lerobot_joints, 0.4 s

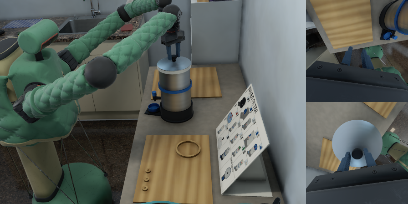R joints 122 25 -98 90 -61 96 -65, 758 -4 346, 0 0 -100, -78 -63 0, 40. L joints 116 51 -87 103 -68 108 -149, 705 275 343, 0 0 -100, -41 -91 0, 28. Torso joints 472. Base. Camera 832 -1430 984, -12 84 -53, 99 9 -8
{"right_j1.pos": 122.5, "right_j2.pos": 24.9, "right_j3.pos": -98.0, "right_j4.pos": 89.6, "right_j5.pos": -61.3, "right_j6.pos": 95.8, "right_j7.pos": -64.7, "right_grip.pos": 37, "left_j1.pos": 116.4, "left_j2.pos": 51.2, "left_j3.pos": -87.3, "left_j4.pos": 102.8, "left_j5.pos": -68.4, "left_j6.pos": 108.2, "left_j7.pos": -149.0, "left_grip.pos": 26, "t1.pos": 472.2, "forward.pos": 0.0, "left.pos": 0.0, "turn_left.pos": 0.0}

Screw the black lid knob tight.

{"right_j1.pos": 122.1, "right_j2.pos": 24.9, "right_j3.pos": -97.6, "right_j4.pos": 89.6, "right_j5.pos": -61.5, "right_j6.pos": 96.1, "right_j7.pos": -67.0, "right_grip.pos": 19, "left_j1.pos": 116.4, "left_j2.pos": 51.2, "left_j3.pos": -87.2, "left_j4.pos": 102.8, "left_j5.pos": -68.4, "left_j6.pos": 108.2, "left_j7.pos": -149.0, "left_grip.pos": 26, "t1.pos": 472.4, "forward.pos": 0.0, "left.pos": 0.0, "turn_left.pos": 0.0}
